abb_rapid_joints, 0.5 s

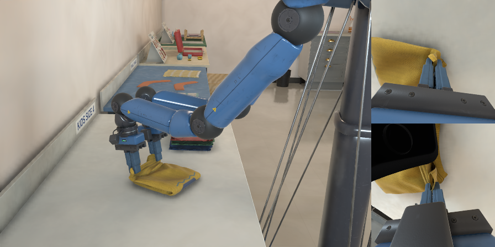R joints -15 23 78 6 -111 -57, 517 -76 50, -19 5 -98, 94 -27 -20, 6. L joints -19 32 64 1 -107 -87, 553 46 51, -18 5 -98, 94 -27 -19, 8. Torso joints 697. Base. Camera 89 1144 605, 24 -92 -31, -97 -26 2
T_ROB_R: MoveAbsJ [-15.1,23.4,77.9,6.0,-111.0,-57.4], vmax, fine, tool0;
T_ROB_R: g_MoveTo 5.8;
T_ROB_L: MoveAbsJ [-19.4,32.0,64.1,0.7,-106.8,-86.5], vmax, fine, tool0;
T_ROB_L: g_MoveTo 7.8;
Set_torso [697.5];
Set_base [0.0,0.0,0.0];

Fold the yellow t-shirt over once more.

T_ROB_R: MoveAbsJ [-14.4,24.6,74.5,7.2,-110.9,-57.6], vmax, fine, tool0;
T_ROB_R: g_MoveTo 4.2;
T_ROB_L: MoveAbsJ [-19.4,34.5,58.2,0.8,-106.1,-86.6], vmax, fine, tool0;
T_ROB_L: g_MoveTo 8.1;
Set_base [0.0,-0.1,0.0];
